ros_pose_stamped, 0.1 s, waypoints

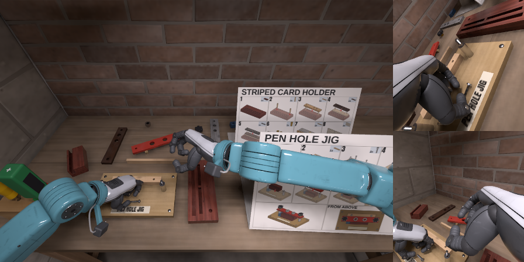R 398 64 1072, -6 73 -68, 94 28 21, 10, tips 17 29 106, 18 65 108, 7 44 75. L 370 206 892, 1 -1 -100, -87 50 -2, 6, tips 17 -32 106, 18 -63 108, 6 -43 74. Base. Head 0 45. Camera 126 0 1442, 71 0 -70, 0 -100 0
right_pose: {position: {x: 0.3975, y: 0.0639, z: 1.0722}, orientation: {x: -0.514, y: -0.760, z: -0.309, w: 0.250}}
right_gripper: {position: 0.0098}
right_thumb: {thumb_x: 0.0174, thumb_y: 0.0295, thumb_z: 0.1064}
right_index: {index_x: 0.0176, index_y: 0.0646, index_z: 0.1080}
right_middle: {middle_x: 0.0066, middle_y: 0.0439, middle_z: 0.0746}
left_pose: {position: {x: 0.3696, y: 0.2063, z: 0.8915}, orientation: {x: -0.499, y: 0.866, z: -0.009, w: 0.002}}
left_gripper: {position: 0.0062}
left_thumb: {thumb_x: 0.0174, thumb_y: -0.0319, thumb_z: 0.1062}
left_index: {index_x: 0.0179, index_y: -0.0627, index_z: 0.1080}
left_middle: {middle_x: 0.0060, middle_y: -0.0435, middle_z: 0.0738}
base: {forward: 0.0000, left: 0.0000, turn_left: 0.000}
head: {pan: 0.002, tilt: 0.781}

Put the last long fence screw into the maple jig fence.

right_pose: {position: {x: 0.3982, y: 0.0635, z: 1.0729}, orientation: {x: -0.514, y: -0.760, z: -0.309, w: 0.250}}
right_gripper: {position: 0.0100}
right_thumb: {thumb_x: 0.0174, thumb_y: 0.0292, thumb_z: 0.1067}
right_index: {index_x: 0.0171, index_y: 0.0646, index_z: 0.1080}
right_middle: {middle_x: 0.0066, middle_y: 0.0440, middle_z: 0.0747}
left_pose: {position: {x: 0.3689, y: 0.2084, z: 0.8906}, orientation: {x: -0.628, y: 0.778, z: -0.003, w: 0.002}}
left_gripper: {position: 0.0061}
left_thumb: {thumb_x: 0.0176, thumb_y: -0.0304, thumb_z: 0.1066}
left_index: {index_x: 0.0177, index_y: -0.0624, index_z: 0.1081}
left_middle: {middle_x: 0.0059, middle_y: -0.0435, middle_z: 0.0736}
base: {forward: -0.0001, left: -0.0004, turn_left: 0.000}
